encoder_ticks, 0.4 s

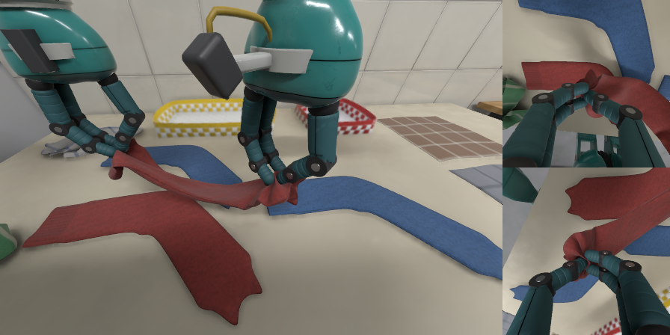R joints 83 38 -71 116 83 -92 48, 341 -33 917, -1 -1 -100, 70 72 -1, 0, tips 0 -7 143, 12 6 144, -12 6 145. L joints 80 65 -74 115 -92 81 -12, 407 199 915, 0 0 -100, 19 -98 0, 0, tips 0 5 142, 12 -5 144, -12 -5 144. Torso joints 484. Base. Head 0 40. Camera 193 0 1049, 77 0 -64, 0 -100 0
2991,2480,1241,3369,2987,1006,2598,0,0,-7,143,12,6,144,-12,6,145,2962,2790,1203,3354,997,2975,1906,0,0,5,142,12,-5,144,-12,-5,144,484,0,0,2048,2047,2502

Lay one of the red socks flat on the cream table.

2991,2481,1241,3370,2987,1006,2598,0,0,14,130,12,-10,136,-12,-10,136,2962,2789,1203,3355,997,2975,1907,0,0,-15,130,12,11,136,-12,11,136,484,-9,56,2048,2046,2502
